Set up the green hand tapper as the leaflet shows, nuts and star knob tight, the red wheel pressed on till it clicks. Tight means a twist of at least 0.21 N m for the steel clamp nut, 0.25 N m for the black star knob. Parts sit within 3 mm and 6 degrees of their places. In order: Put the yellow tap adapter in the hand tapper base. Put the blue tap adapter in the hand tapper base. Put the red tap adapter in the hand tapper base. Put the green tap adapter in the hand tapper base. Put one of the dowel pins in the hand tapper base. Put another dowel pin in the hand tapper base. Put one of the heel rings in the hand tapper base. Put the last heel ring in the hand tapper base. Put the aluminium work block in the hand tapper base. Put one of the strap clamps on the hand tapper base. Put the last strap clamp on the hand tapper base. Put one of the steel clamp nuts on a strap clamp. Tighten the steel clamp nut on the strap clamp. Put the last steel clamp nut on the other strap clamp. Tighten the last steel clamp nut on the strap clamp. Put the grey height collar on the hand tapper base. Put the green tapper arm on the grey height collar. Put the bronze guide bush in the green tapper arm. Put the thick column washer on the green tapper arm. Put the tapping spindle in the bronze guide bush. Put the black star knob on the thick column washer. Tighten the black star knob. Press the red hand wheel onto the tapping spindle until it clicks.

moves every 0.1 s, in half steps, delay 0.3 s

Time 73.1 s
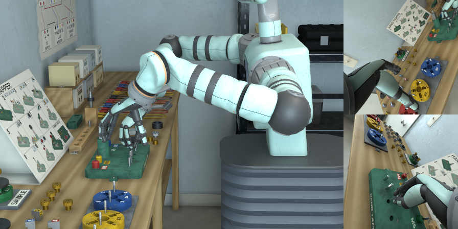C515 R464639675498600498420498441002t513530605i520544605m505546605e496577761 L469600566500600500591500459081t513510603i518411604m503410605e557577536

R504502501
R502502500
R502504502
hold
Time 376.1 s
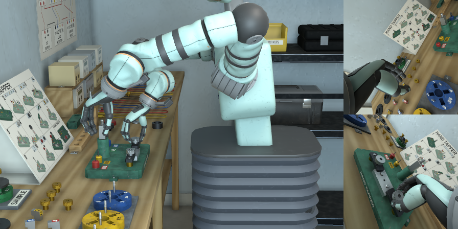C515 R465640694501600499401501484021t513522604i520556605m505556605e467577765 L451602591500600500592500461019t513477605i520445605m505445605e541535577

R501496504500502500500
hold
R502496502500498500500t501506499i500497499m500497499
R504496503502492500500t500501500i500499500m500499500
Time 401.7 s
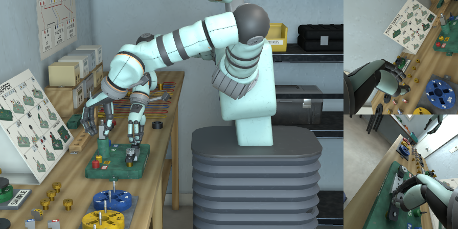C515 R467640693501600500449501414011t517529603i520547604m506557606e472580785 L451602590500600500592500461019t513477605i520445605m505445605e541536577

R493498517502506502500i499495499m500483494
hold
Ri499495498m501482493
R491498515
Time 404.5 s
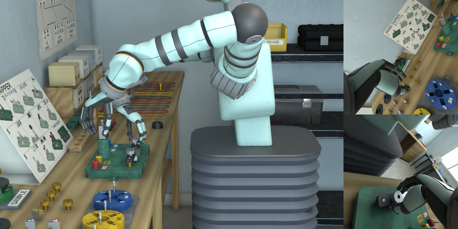C515 R465640694500600500566500425036t513515605i520564605m505564605e470583778 L450602591500600500592500461019t513477605i520445605m505445605e541535577

hold
Rm500495500
Rt499505500i500496500m500496500
Rt499504500i500496500m500496500
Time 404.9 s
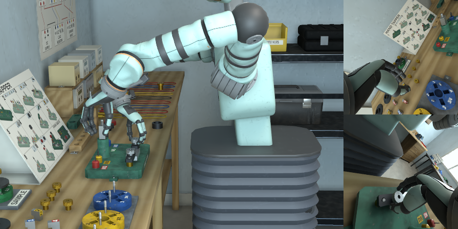C515 R465640694500600500566500425030t513518605i520561605m505561605e470583778 L450602591500600500592500461019t513477605i520445605m505445605e541535577

Rt499500500i500496500m500496500
Ri500496500m500496500
Ri500495500m500501500
Rt501510498i499498499m500498499
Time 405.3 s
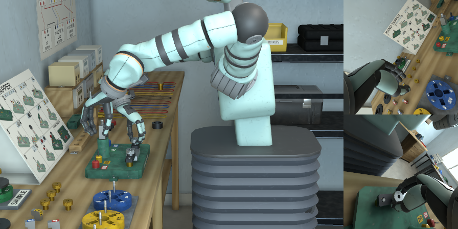C515 R465640694500600500566500425024t513520605i520556605m505557605e470583778 L451602591500600500592500461019t513477605i520445605m505445605e541535577

Rt502519495i499495498m500494497
Rt502521494i499494498m500492497
Rt501515496i499494498m500494498
R504496501500516500500t501516495i499493498m500493498
R504496501500548500500
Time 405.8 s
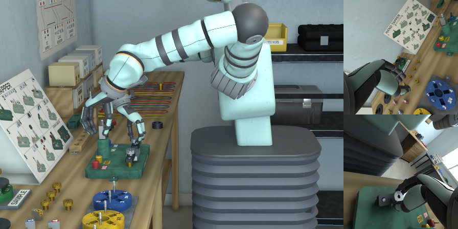C515 R465640694500600500566500425021t513522604i520555605m505556605e470583778 L450602591500600500592500461019t513477605i520445605m505445605e541535577

R504496501500572500500t502517495
R502496502500580500500
R502498502500582500500t507517495
R504498503500582500500t509518495i498492498m499491497
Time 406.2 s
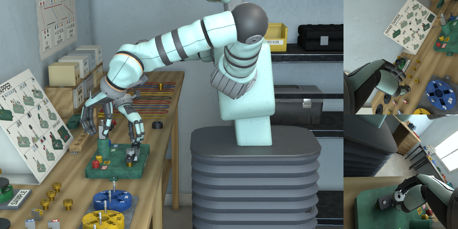C515 R465640694500600500539500408020t509522604i521555605m506556605e471580783 L451602591500600500592500461019t513477605i520445605m505445605e541535577

R507496503500580500500t511520494i498490497m499491496
R508496501500580500500t513521493i497488496m499490496
R508496501500582502500t513521493
R506496501500584502500t514522493
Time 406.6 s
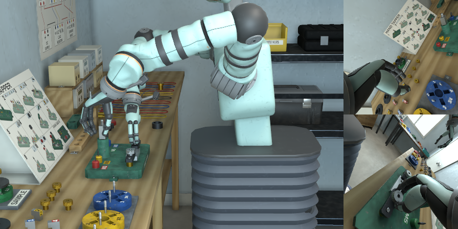C515 R465640694501600501478501402018t506524603i521555605m505555605e472571786 L450602591500600500592500461019t513477605i520445605m505445605e541535577

R504496499500568502500
R504496501499534504500t516522492m500489495
R500496502
Rt504521492i498490497m500487494
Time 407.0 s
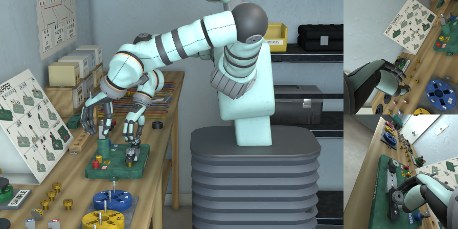C515 R466640694501600500428500431020t509523604i520555605m505557605e471577782 L451602591500600500592500461019t513477605i520445605m505445605e541535577

Rt496515494m500486494
Rt495506498i499495498m500493497
Rt497496501i500501500m500500501
Rt498494502i500502501m500502501
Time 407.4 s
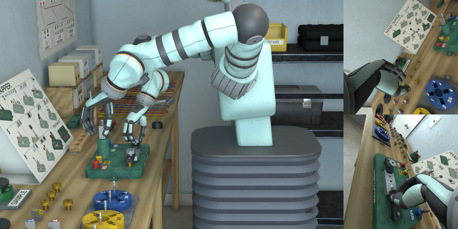C515 R466640693500600499425500433007t524534601i519552604m505555605e471578781 L451602590500600500592500461019t513477605i520445605m505445605e541535577

Rt498494501i500503500m500503500
Rt497494502i500502500m500503500
Rt497495501i500502500
Rt494490501i500507500m500506500
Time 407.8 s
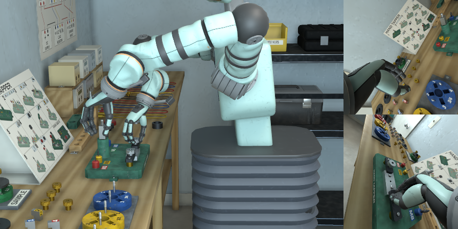C515 R466640693500600499425499434015t525529602i520555605m505558606e471577781 L451602591500600500592500461019t513477605i520445605m505445605e541535577

Rt491488501i500508500m500504500
Rt489488501
Rt493495500i500503500
Rt497500500
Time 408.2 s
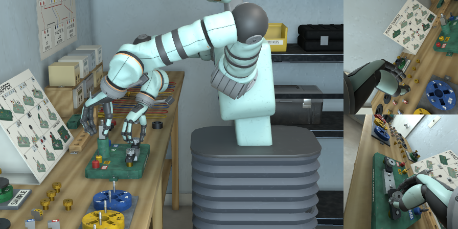C515 R465640694500600500425499434030t519519604i520561605m505563605e471577782 L450602591500600500592500461019t513477605i520445605m505445605e541535577

Ri500499500
R502498500500480500500
R502500500500440498500
R502498502500414498500
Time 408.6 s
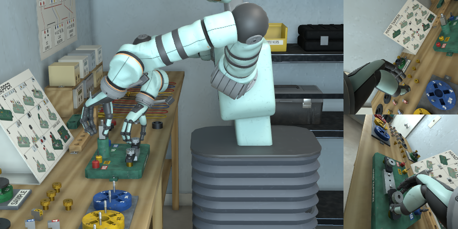C515 R465640694500600500425500434037t512515604i520564605m505563605e471577781 L451602591500600500592500461019t513477605i520445605m505445605e541535577

R501496504500412500500
R501496504498416500500
R500496500498416500500e497510493
R498496498498414500500
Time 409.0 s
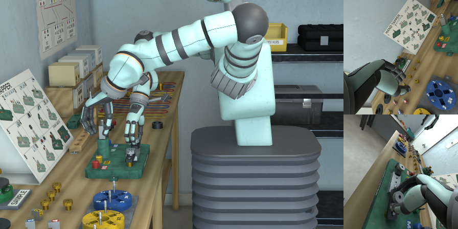C515 R466640694500600501464501407036t512515604i520563605m505563605e472574785 L451602591500600500592500461019t513477605i520445605m505445605e541535577

R502496500498408498500
R504496503498402500500
R504496501498426500500
R504496499500468500500
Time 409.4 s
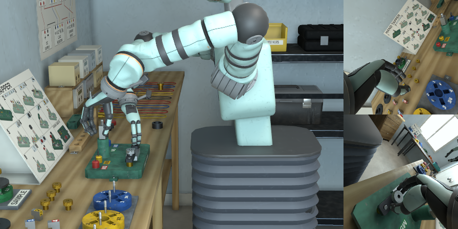C515 R465640694500600501538500407035t512515604i520563605m505563605e471578783 L451602591500600500592500461019t513477605i520445605m505445605e541535577

hold
hold
R501498504500500500500m500499500
Rt500505500i500496500m500495500
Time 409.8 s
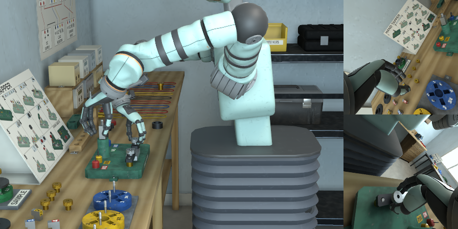C515 R465640694500600500566500425035t512515604i520563605m505563605e470582777 L450602591500600500592500461019t513477605i520445605m505445605e541535577

hold
Ri500496500m500495500
Rt500504500i500496500m500494500
Rt500504500i500496500m500495500
